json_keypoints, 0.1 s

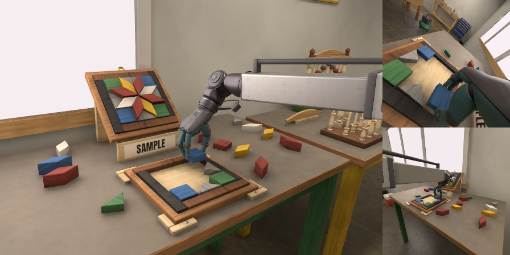R 735 371 904, 0 -1 -100, -22 98 -1, 49, tips 15 14 122, 23 78 123, 6 78 123, -8 29 64, -17 31 57. Base. Camera -7 728 1281, 85 -39 -34, -40 -91 5
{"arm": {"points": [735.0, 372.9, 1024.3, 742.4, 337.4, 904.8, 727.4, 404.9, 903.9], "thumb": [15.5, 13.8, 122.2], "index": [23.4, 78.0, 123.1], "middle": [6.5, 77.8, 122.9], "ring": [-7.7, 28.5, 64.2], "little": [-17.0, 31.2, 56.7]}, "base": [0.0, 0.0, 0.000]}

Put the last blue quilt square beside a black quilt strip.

{"arm": {"points": [735.8, 373.4, 1013.5, 741.6, 345.3, 893.9, 729.9, 398.2, 893.1], "thumb": [15.5, 28.2, 119.4], "index": [23.2, 70.4, 122.0], "middle": [6.2, 67.7, 120.7], "ring": [-7.9, 28.7, 63.5], "little": [-16.5, 30.8, 58.1]}, "base": [-0.1, 0.1, 0.000]}
